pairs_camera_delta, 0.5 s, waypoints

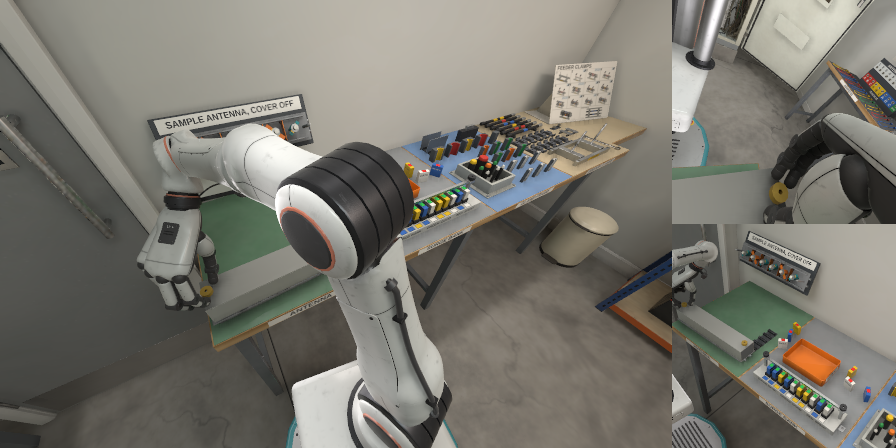R -298 147 567, 0 71 70, -18 69 -70, 33, tips 21 40 177, 34 93 178, 9 94 178, -14 57 94, -31 55 84. Base. Camera 611, 0 -70 -71

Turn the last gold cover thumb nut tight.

position x=+0 y=+0 z=-1 rotation rx=-0.5 ry=+0.2 rz=-0.3 grip=-16 thumb thumb_x=+0 thumb_y=+10 thumb_z=+0 index index_x=+0 index_y=-7 index_z=+0 middle middle_x=+0 middle_y=-9 middle_z=+0 ring ring_x=+0 ring_y=+0 ring_z=+0 little little_x=+0 little_y=+0 little_z=+0 | base forward=+0 left=+0 turn_left=+0.0
